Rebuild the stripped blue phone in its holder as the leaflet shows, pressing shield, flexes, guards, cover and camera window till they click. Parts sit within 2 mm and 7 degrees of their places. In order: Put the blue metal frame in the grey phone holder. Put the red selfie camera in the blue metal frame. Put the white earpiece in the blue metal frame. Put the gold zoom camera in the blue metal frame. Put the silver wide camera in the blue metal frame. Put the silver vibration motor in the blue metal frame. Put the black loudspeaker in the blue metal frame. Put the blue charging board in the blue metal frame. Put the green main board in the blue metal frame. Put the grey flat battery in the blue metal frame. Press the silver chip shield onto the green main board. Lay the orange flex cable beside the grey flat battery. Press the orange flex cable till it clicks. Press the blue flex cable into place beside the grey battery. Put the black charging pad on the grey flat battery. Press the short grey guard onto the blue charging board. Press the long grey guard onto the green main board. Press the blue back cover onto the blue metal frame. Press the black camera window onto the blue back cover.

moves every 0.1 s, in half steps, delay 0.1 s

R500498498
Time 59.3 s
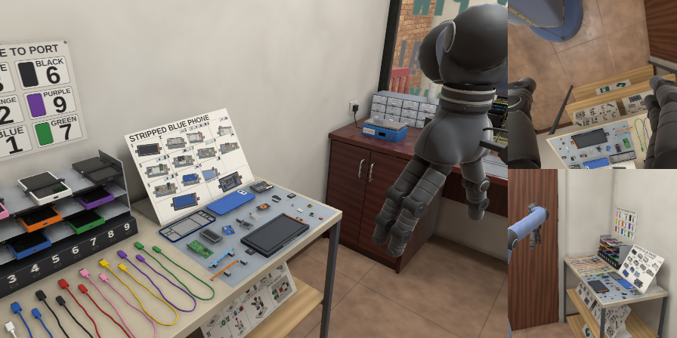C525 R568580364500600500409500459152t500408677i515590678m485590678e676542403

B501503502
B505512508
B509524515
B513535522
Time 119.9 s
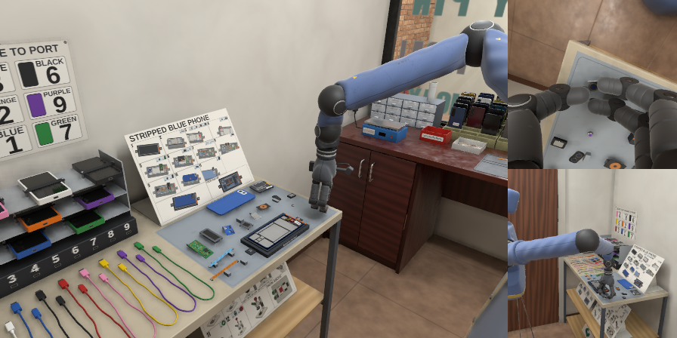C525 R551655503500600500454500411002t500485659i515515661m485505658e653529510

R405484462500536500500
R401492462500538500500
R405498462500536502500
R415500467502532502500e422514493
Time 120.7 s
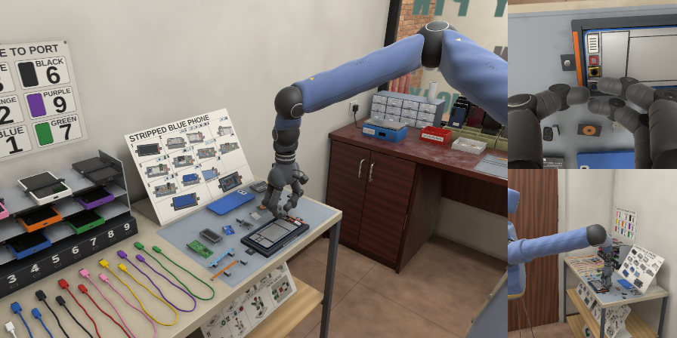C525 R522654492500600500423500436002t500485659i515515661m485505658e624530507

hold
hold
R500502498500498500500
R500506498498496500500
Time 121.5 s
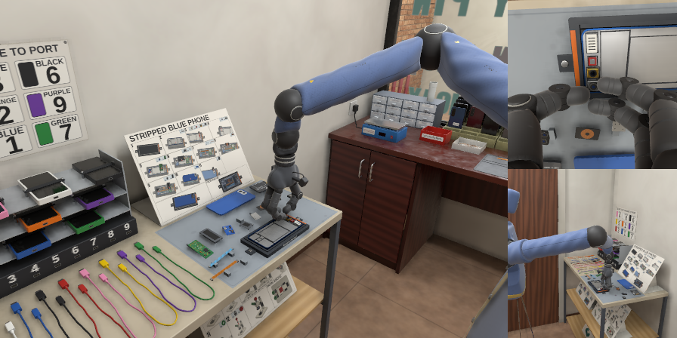C525 R522656492499600499424499435002t500485659i515515661m485505658e624532507

hold
hold
Rt500502499i500498499
Rt500501500i500500501
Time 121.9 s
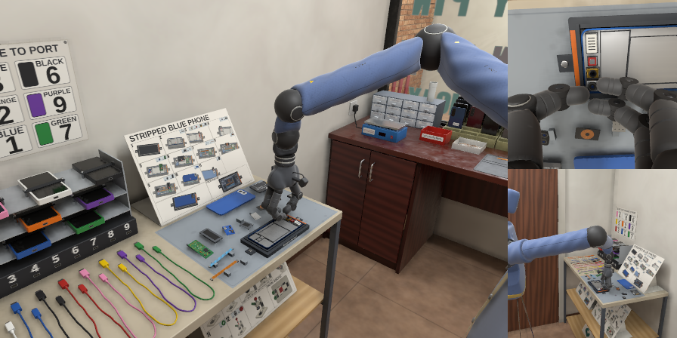C525 R522656492499600499424499435003t500485659i515515660m485505658e624532507

Rt500499500i500502500m500502500
Rt500497500i500503500m500503500
Rt500495500i500505500m500505500
Rt500497500i500502500m500509501
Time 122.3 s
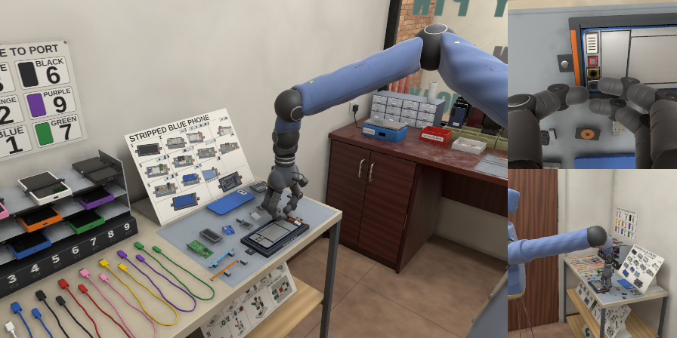C525 R522656492499600499424499435008t500482659i515518660m485508658e624532507

Ri500499500m500509502
Ri500498500
hold
hold
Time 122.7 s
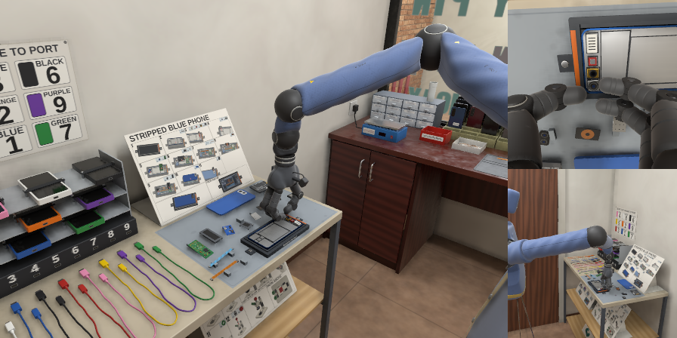C525 R522656492499600499424499435013t500481659i515517660m485516660e624532507

hold
R500494498
R500492498
R500490496
R500490496
hold
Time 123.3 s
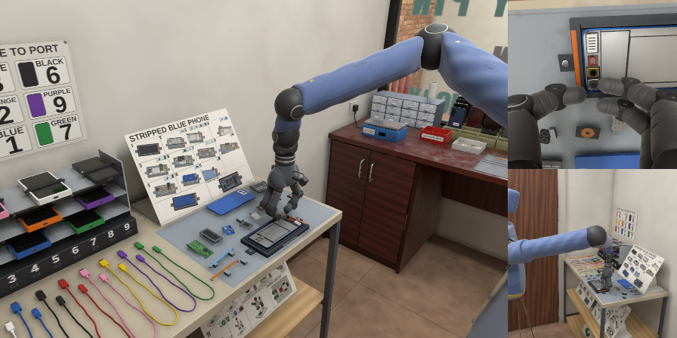C525 R522655492499600499424499435013t500481659i515517660m485516660e625531507

hold
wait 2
R500494498t500501500
R500490500t500505498i500497499m500497499
R504488510500498500500t500504500i500497500m500497500
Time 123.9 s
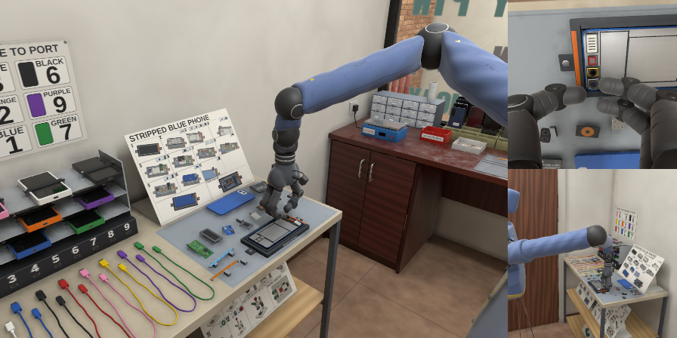C525 R522654492499600499424499435013t500481659i515517660m485516660e625531507

R509488524500496500500t500505497i500496498m500496498
R520492549502494500500t500500501i500499500m500499500
R527496569502492500500e528500505
R531500579500490498500t500499501e526500505
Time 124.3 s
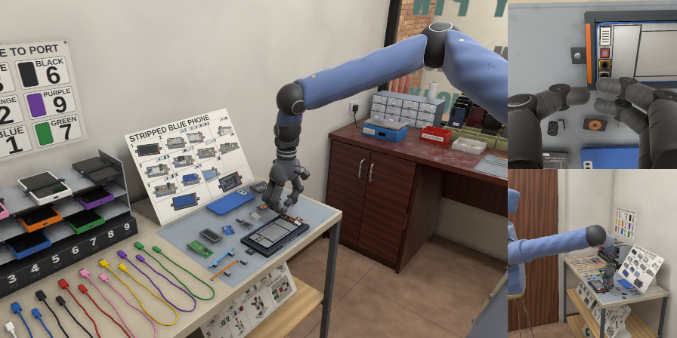C525 R525653500499600499427499432006t500486658i515514659m485513659e630530508

R529504577502490498500e522504505
R522508557502492500500
R513510535
R505508514502498500500
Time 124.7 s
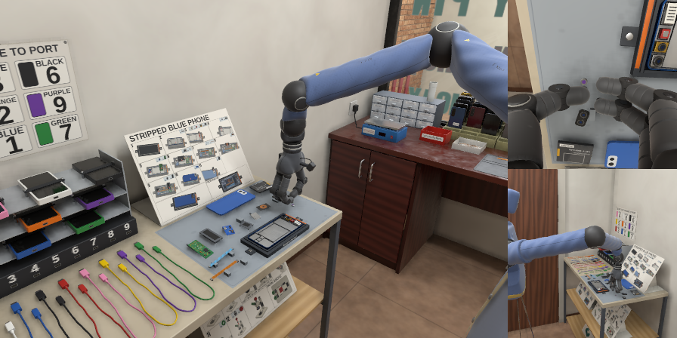C525 R530655515500600499431499427006t500485658i515514660m485514660e634531509

R502506502
hold
hold
hold
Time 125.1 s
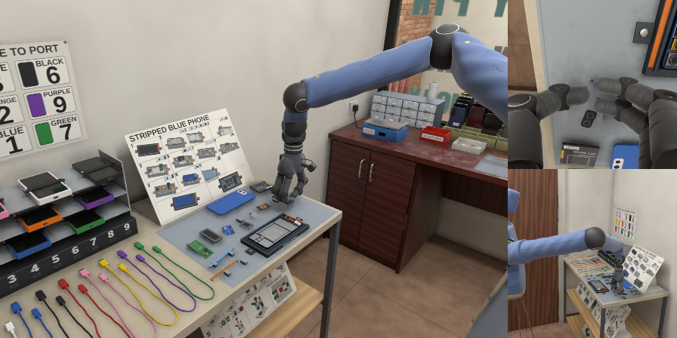C525 R530656516500600500432500427006t500485658i515514660m485514660e634532509

R500506496
R500512496
R500514496
R500512498
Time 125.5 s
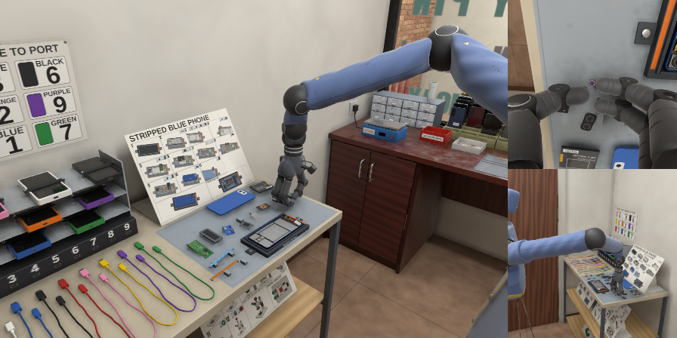C525 R530658516500600500432500427006t500485658i515514660m485514660e633533509

R500510498
R500504498
R500500498
hold
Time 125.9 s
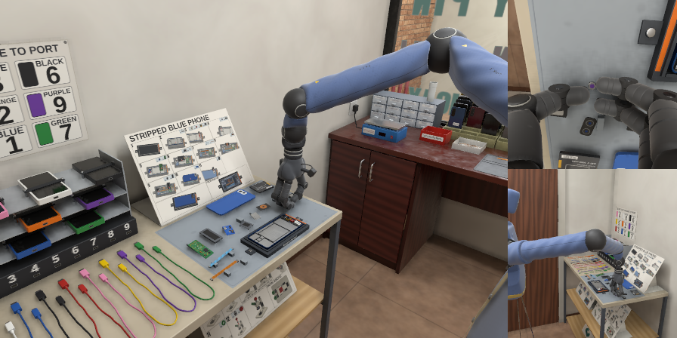C525 R531660516500600500432500427006t500485658i515514660m485514660e633534510

R500498496
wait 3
Rt500505500i500495500m500496500
hold
Ri500495500m500496500
R500498498t500499499i500500499m500496500
